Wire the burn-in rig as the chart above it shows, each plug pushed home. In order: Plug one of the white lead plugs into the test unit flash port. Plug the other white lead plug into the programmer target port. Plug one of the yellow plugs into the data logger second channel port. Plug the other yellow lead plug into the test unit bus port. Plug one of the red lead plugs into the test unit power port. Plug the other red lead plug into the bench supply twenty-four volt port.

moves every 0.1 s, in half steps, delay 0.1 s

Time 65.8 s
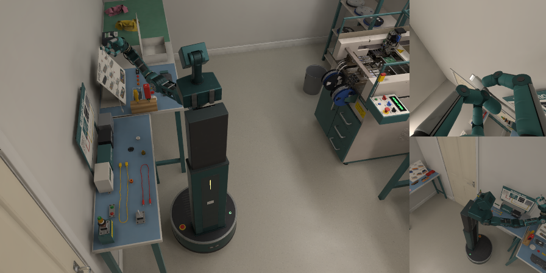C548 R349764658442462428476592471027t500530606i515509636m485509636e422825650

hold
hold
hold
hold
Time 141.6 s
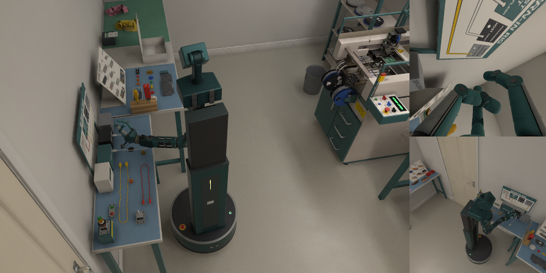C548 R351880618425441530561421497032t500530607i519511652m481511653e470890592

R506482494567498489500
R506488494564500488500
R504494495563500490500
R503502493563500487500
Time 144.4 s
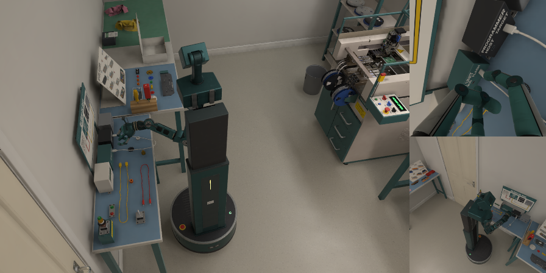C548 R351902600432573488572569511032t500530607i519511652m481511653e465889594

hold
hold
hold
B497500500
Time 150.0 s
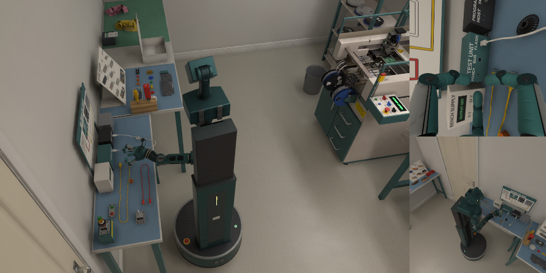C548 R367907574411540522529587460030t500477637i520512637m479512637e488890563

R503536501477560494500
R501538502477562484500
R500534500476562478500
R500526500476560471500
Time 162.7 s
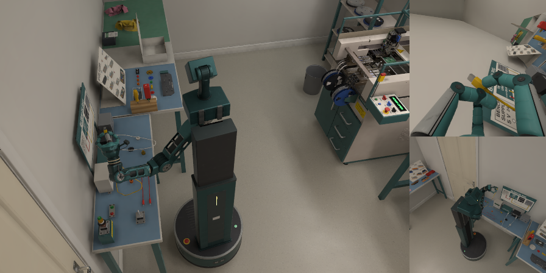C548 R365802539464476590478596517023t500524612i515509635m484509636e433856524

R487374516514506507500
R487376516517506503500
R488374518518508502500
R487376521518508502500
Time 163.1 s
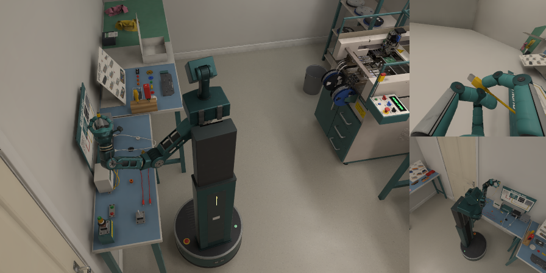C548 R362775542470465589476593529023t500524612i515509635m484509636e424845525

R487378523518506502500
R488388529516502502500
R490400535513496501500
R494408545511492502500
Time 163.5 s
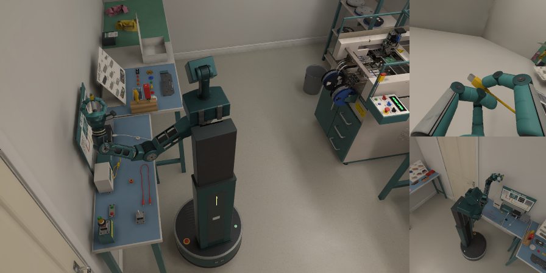C548 R359751548472455585476589539023t500524612i515509635m484509636e417834528

R495414551509488503500
R497420553509488503500
R496428548508490502500
R495442539506492501500
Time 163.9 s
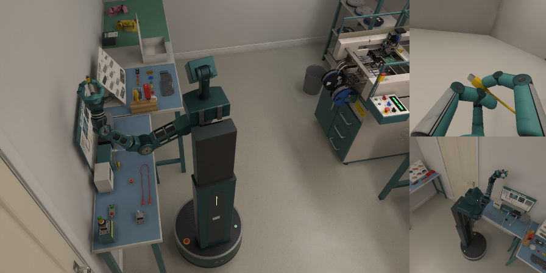C548 R358734558467450580471586542023t500524612i515509635m484509636e412829534

R497452531504492502500
R498458526
R498458526503494501500
R498462526503494501500
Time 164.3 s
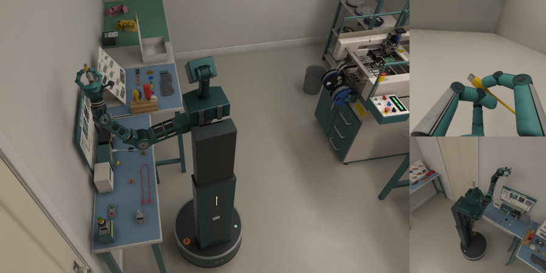C548 R357725564464448577468585543023t500524612i515509635m484509636e409823538

R500468522
R500482514
hold
hold
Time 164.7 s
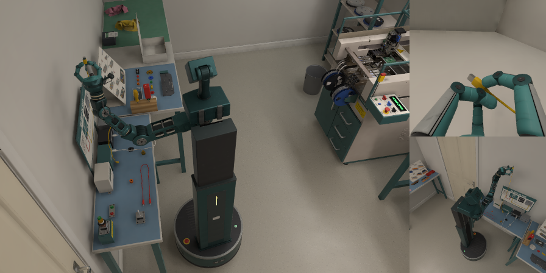C548 R357720567463447577467584543023t500524612i515509635m484509636e408820540

R501500497
hold
hold
R500496500
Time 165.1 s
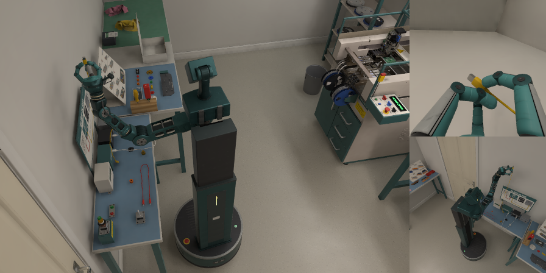C548 R357720567463447576467584543023t500524612i515509635m484509636e408821540

R500484500e500486500
R502466499e500468500
R503452501e500454500
R503444501e500448500
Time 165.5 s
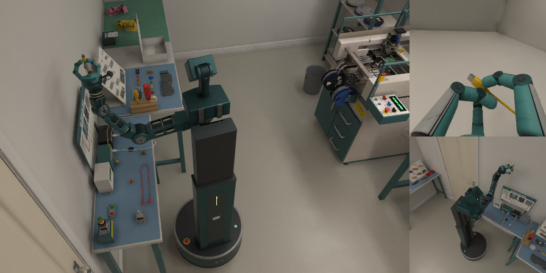C548 R357714567463447576467584543023t500524612i515509635m484509636e408814540

R501450502e500452500
R500456500e500458500
R500464500e501466502
R500472500e503472501
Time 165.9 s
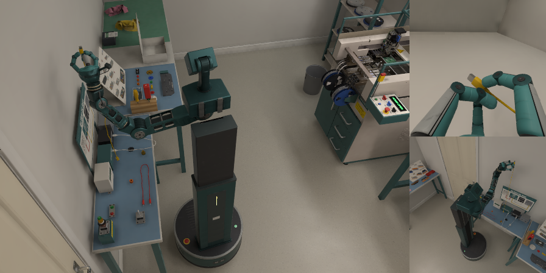C548 R357705567463447576467584543023t500524612i515509635m484509636e408805540

R500486500
hold
hold
hold
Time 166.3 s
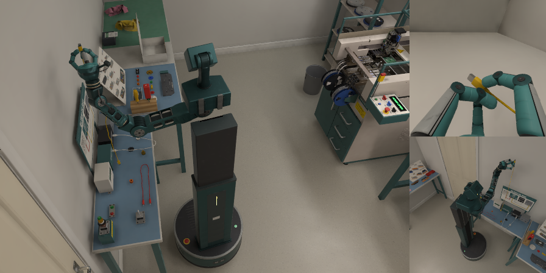C548 R357703567463447576467584543023t500524612i515509635m484509636e408803540

hold
hold
hold
hold
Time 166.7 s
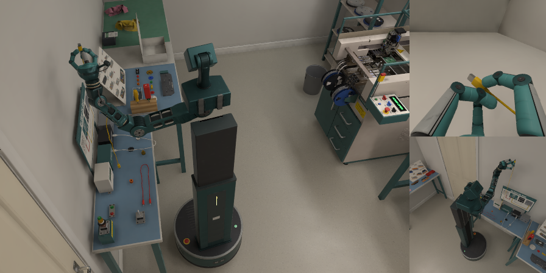C548 R357703567463447576467584543023t500524612i515509635m484509636e408803540

hold
hold
hold
hold
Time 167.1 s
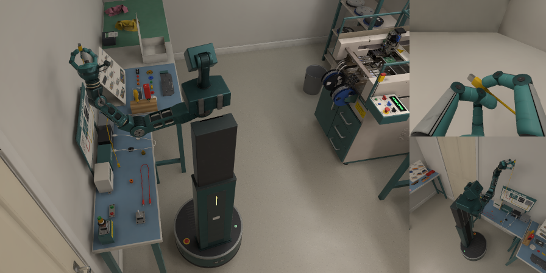C548 R357703567463447576467584543023t500524612i515509635m484509636e408803540

hold
hold
hold
hold
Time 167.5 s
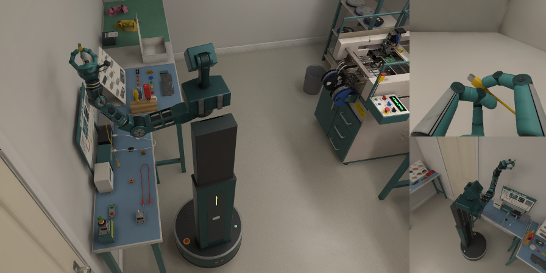C548 R357703567463447576467584543023t500524612i515509635m484509636e408803540

hold
hold
hold
hold
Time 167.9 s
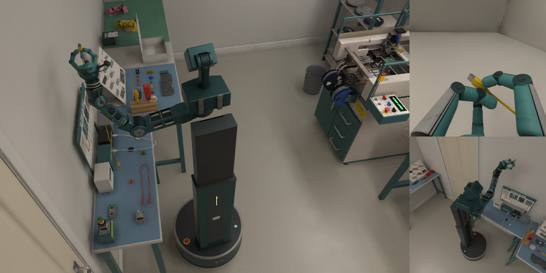C548 R357703567463447576467584543023t500524612i515509635m484509636e408803540

hold
hold
hold
hold
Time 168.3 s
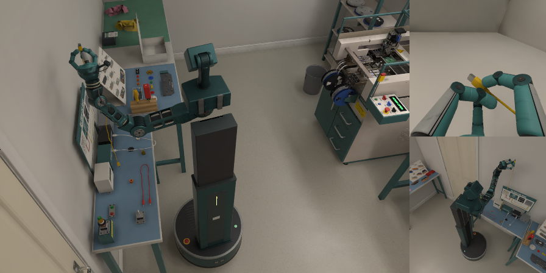C548 R357703567463447576467584543023t500524612i515509635m484509636e408803540

hold
hold
hold
hold
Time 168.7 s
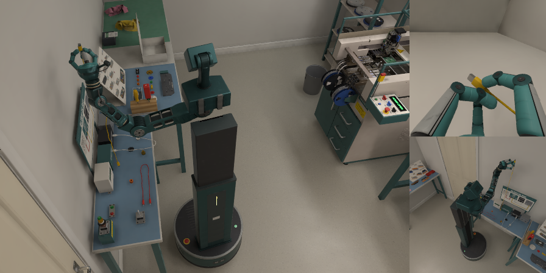C548 R357703567463447576467584543023t500524612i515509635m484509636e408803540

hold
hold
hold
hold
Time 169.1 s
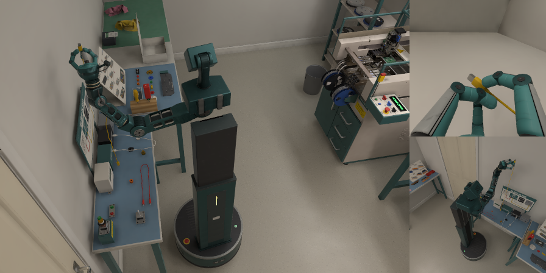C548 R357703567463447576467584543023t500524612i515509635m484509636e408803540

hold
hold
hold
hold
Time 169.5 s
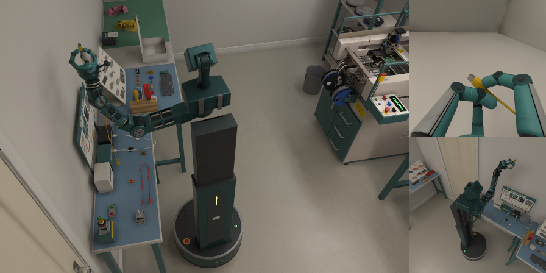C548 R357703567463447576467584543023t500524612i515509635m484509636e408803540

hold
hold
hold
hold
R504500499
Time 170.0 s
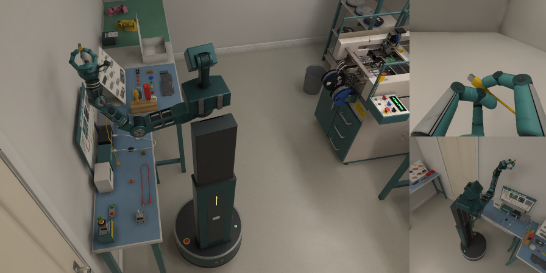C548 R357703567463447576467584543023t500524612i515509635m484509636e408803540

R506502498500502500500
R508504494500506500500
R512506492500510500500
R515508490500510500500
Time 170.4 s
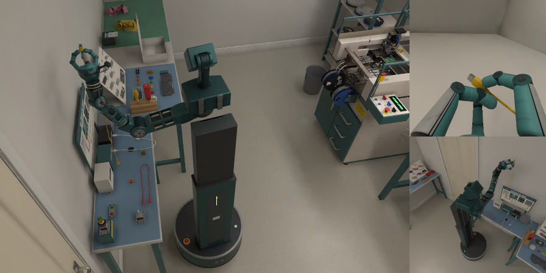C548 R358704566466447578469584544023t500524612i515509635m484509636e408804539

R516508492500510500500
R516506494500510500500
R516506494500512500500
R514508493500512500500
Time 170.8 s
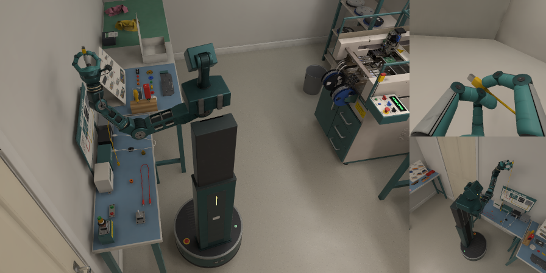C548 R362705564472447580473584546023t500524612i515509635m484509636e409805538

R514508493500510500500
R514508493500510500500
R514508493500512500500
R514508493500512500500
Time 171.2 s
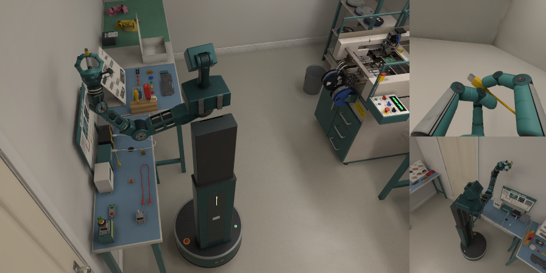C548 R365707563478447582476584548023t500524612i515509635m484509636e410806536

R514506493500510500500
R514506493500510500500
R514506493500510500500
R514506493500510500500
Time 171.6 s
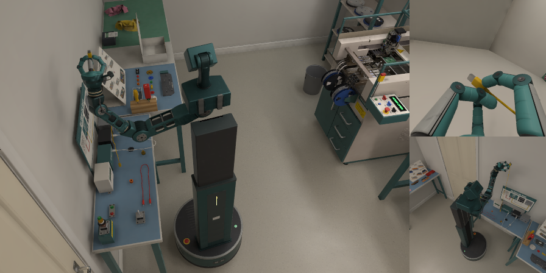C548 R368709561484447583480584550023t500524612i515509635m484509636e410807535

R514506493501510502500
R511506495501508502500
R506506498500504500500
R507510510
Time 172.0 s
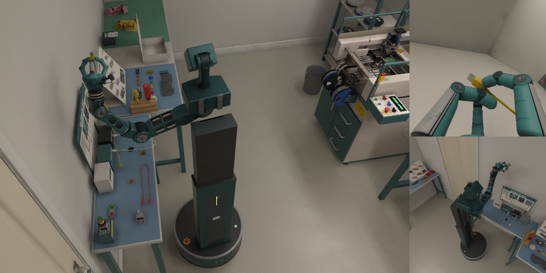C548 R370710560489447584483584551023t500524612i515509635m484509636e411808535

R506518520
R506524527498502501500
R506524527
R508524526
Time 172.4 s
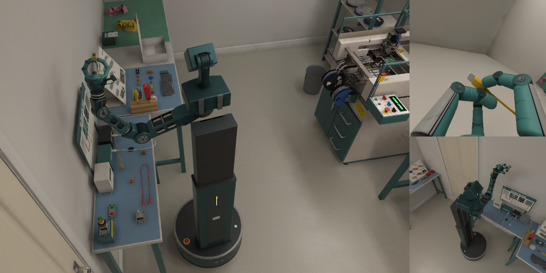C548 R371714565490447584483584551023t500524612i515509635m484509636e411813537

R508524526500498500500
R509530528
R511536531
R513542534498498501500
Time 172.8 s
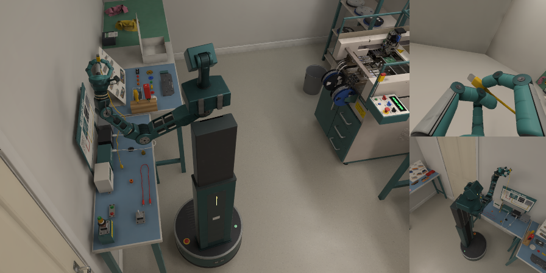C548 R373721571489447584482584551023t500524612i515509635m484509636e413820541

R514546536
R514550536
R514550536501498502500
R516548535
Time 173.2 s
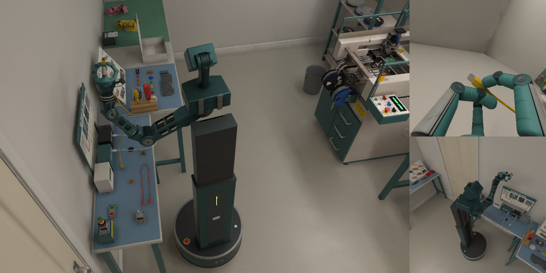C548 R376731578488447584481584550023t500524612i515509635m484509636e417830547

R516548535500498500500
R514546532
R512540528499500498500
R508524519
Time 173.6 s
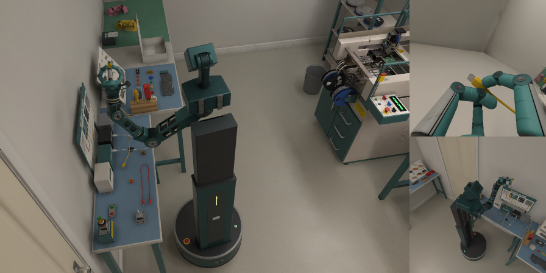C548 R379740585487447584481584550023t500524612i515509635m484509636e422839552

hold
hold
hold
hold
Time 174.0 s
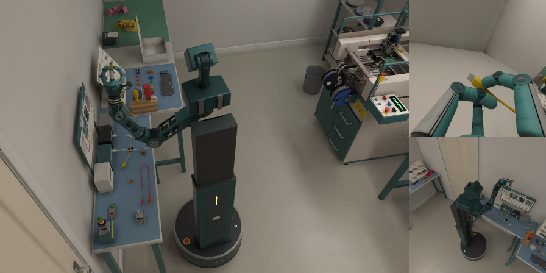C548 R379741586487447584481585550023t500524612i515509635m484509636e422840552

hold
hold
hold
hold
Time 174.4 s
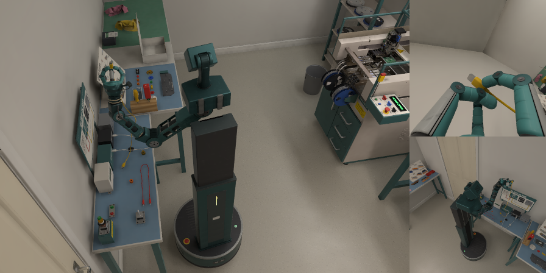C548 R379741586487447584481585550023t500524612i515509635m484509636e422840552

hold
hold
hold
hold
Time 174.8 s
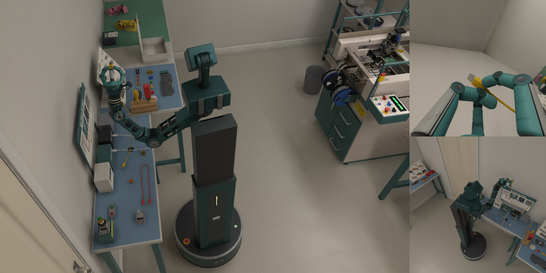C548 R379741586487447584481585550023t500524612i515509635m484509636e422840552

hold
hold
hold
hold
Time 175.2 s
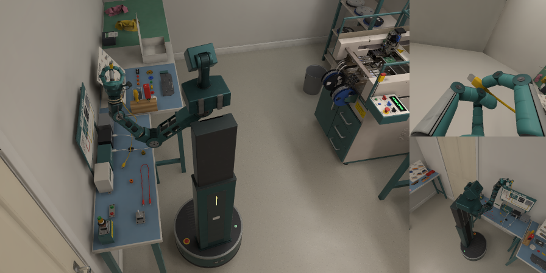C548 R379741586487447584481585550023t500524612i515509635m484509636e422840552

hold
hold
R508522509500492500500
R517546518501484502500
R521560524501482502500
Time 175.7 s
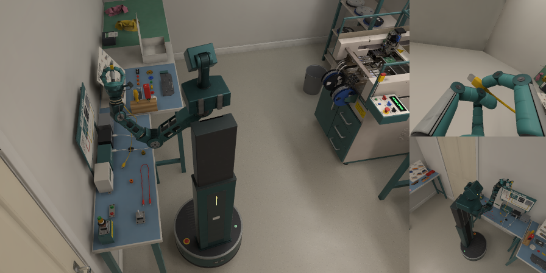C548 R380746587482447583478584549023t500524612i515509635m484509636e426844554

R522562526501482502500
R522564529500482500500
R522564529500484500500
R521562532498486501500
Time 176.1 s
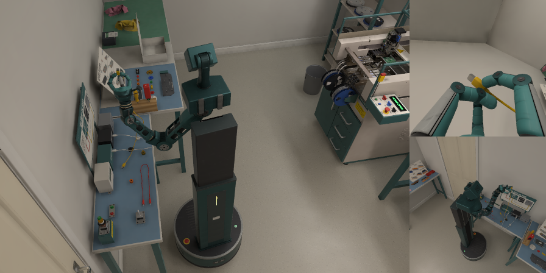C548 R384759593472447580472584546023t500524612i515509635m484509636e437856559

R523562535498488501500
R524562539499490503500
R525562541501492502500
R522560541500494500500
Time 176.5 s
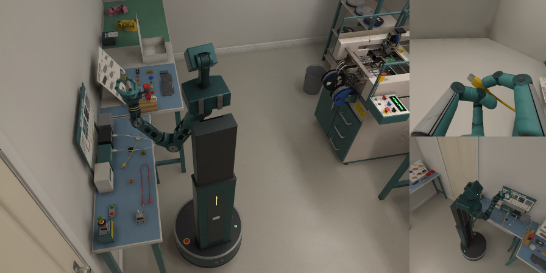C548 R389772601466446577467584544023t500524612i515509635m484509636e450864563

R522560541500496500500
R520562537497496499500
R517566537495498496500
R514572536489500495500
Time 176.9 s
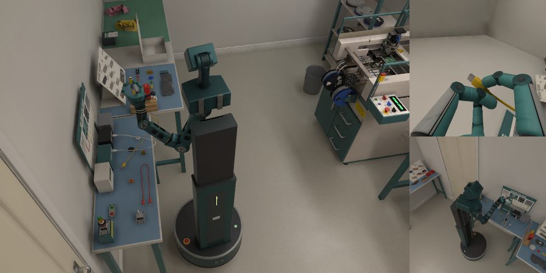C548 R393785609463448577467585542023t500524612i515509635m484509636e462869566

R513580534487500494500
R510586534484502494500
R507586532481506493500
R504588531480508492500
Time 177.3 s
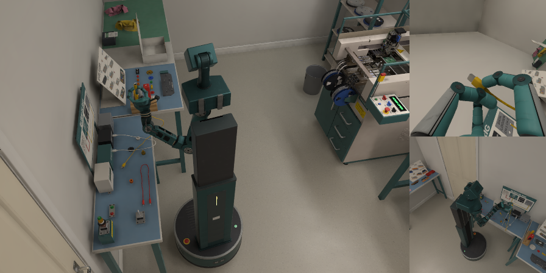C548 R395803616462458582471590533023t500524612i515509635m484509636e471871566

R503588529479510490500
R504588531476512489500
R503588529476512489500
R503588529477512491500
